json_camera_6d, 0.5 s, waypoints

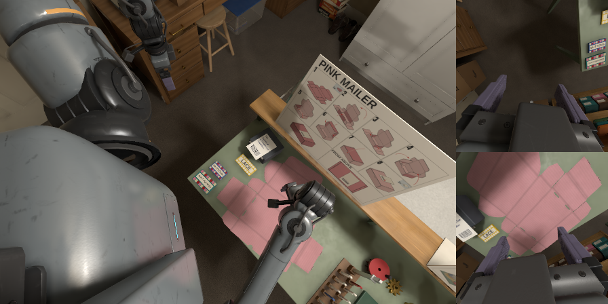R 211 177 701, 0 31 95, 25 92 -30, 94. L -214 -275 743, 0 31 95, 25 92 -30, 94. Base. Head 75 72. Camera 949, 0 -31 -95
{"right": {"position": [0.211, 0.177, 0.701], "rotation": [0.968, -0.240, 0.079, 0.253, 0.920, -0.301], "gripper": 0.094}, "left": {"position": [-0.214, -0.275, 0.743], "rotation": [0.968, -0.240, 0.078, 0.253, 0.920, -0.300], "gripper": 0.094}, "base": [0.000, 0.000, 0.000], "head": [1.316, 1.255]}

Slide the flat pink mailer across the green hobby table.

{"right": {"position": [0.211, 0.179, 0.708], "rotation": [0.968, -0.240, 0.078, 0.252, 0.920, -0.301], "gripper": 0.094}, "left": {"position": [-0.214, -0.273, 0.751], "rotation": [0.968, -0.240, 0.079, 0.253, 0.920, -0.301], "gripper": 0.094}, "base": [0.000, 0.000, 0.000], "head": [1.316, 1.357]}
